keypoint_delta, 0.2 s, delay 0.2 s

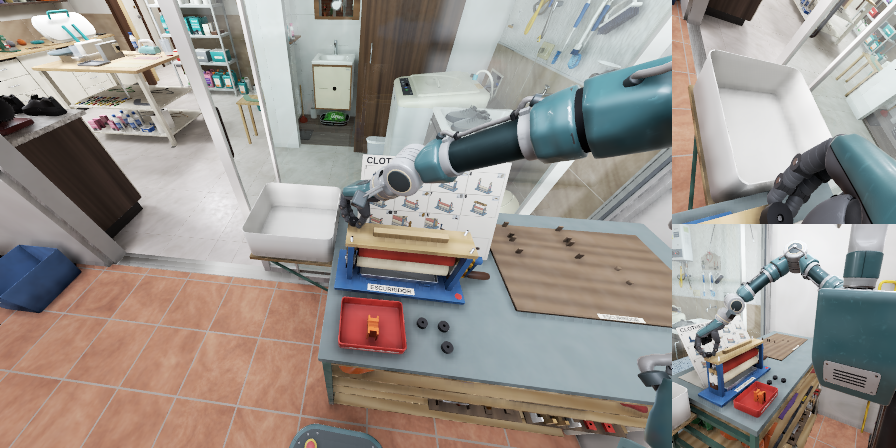R 46 425 423, -2 100 0, -64 -1 76, 17, tips 16 30 124, 24 63 125, 6 62 125, -10 42 56, -22 42 51. Base. Camera 623, 0 72 69, 100 0 0

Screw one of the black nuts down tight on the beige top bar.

R500499500486500509516501492t502521493i498489496m500491496r500500500l500500500 B500500500
